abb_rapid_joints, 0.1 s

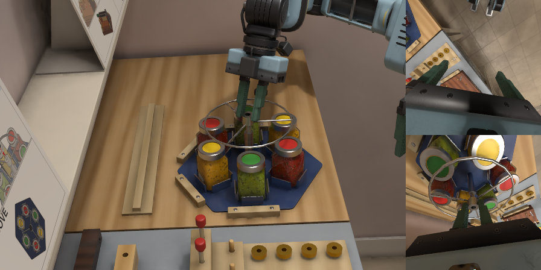R joints -42 79 86 127 93 -81 10, 397 -452 140, 39 12 -91, -30 96 0, 23. L joints 143 7 -85 88 -65 98 -97, 431 -32 252, 0 0 -100, 0 100 0, 110. Torso joints 390. Base. Camera 1119 285 805, -52 -64 -57, -74 66 -6
T_ROB_R: MoveAbsJ [-42.0,79.5,86.3,126.6,92.5,-81.0,9.7], vmax, fine, tool0;
T_ROB_R: g_MoveTo 23.1;
T_ROB_L: MoveAbsJ [143.2,7.5,-85.4,88.0,-65.3,98.1,-96.5], vmax, fine, tool0;
T_ROB_L: g_MoveTo 110.0;
Set_torso [389.8];
Set_base [0.0,0.0,0.0];

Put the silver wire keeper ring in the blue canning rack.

T_ROB_R: MoveAbsJ [-42.2,79.3,85.7,126.8,92.0,-80.3,9.6], vmax, fine, tool0;
T_ROB_R: g_MoveTo 13.9;
Set_base [-0.1,0.0,0.0];
